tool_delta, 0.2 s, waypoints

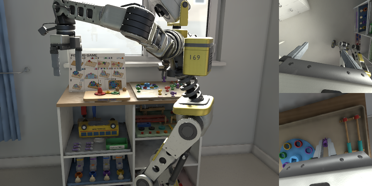R 204 368 1985, -4 94 33, 99 -1 15, 15. L -249 136 865, 0 100 0, 37 0 93, 110. Base. Camera 1197, 0 24 97, 100 -1 0

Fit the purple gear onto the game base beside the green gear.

R472462474504497482485 L500500500 B500500500
